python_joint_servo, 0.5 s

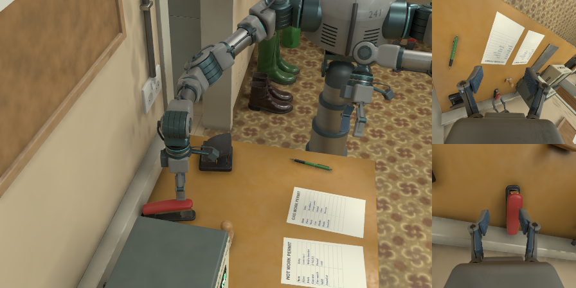R joints 69 37 -49 52 60 -98 81, 621 -417 90, 1 1 -100, 97 26 1, 58. L joints 100 25 -94 129 -116 90 -147, 420 23 201, 52 -5 -85, 82 33 48, 80. Torso joints 392. Base. Camera 1553 -119 1045, -76 -16 -63, -21 98 0
right.servo_j([1.209, 0.651, -0.863, 0.901, 1.047, -1.711, 1.409])
right.gripper.move(0.058)
left.servo_j([1.742, 0.438, -1.640, 2.251, -2.018, 1.562, -2.561])
left.gripper.move(0.080)
torso.move(0.392)
base.move(0.000, 0.000, 0.000)

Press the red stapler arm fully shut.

right.servo_j([1.281, 0.672, -0.841, 0.955, 1.055, -1.805, 1.432])
left.servo_j([1.767, 0.436, -1.629, 2.263, -2.008, 1.575, -2.552])
torso.move(0.347)
